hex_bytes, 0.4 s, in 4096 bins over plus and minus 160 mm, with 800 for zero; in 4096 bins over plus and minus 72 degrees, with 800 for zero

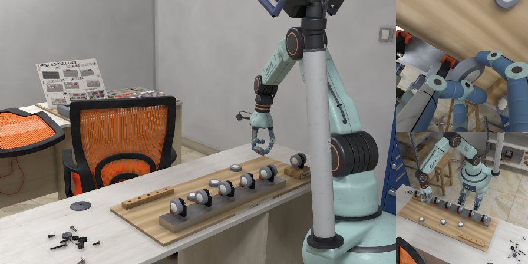R 247 601 1700, -7 100 -6, 74 9 67, 43, tips 0 24 114, 30 13 149, -30 12 149. Base. Camera 748, 0 30 95, 100 -2 0

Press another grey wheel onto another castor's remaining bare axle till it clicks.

5864ED887B8280A7F8CD3800800800800800800800800800800800800
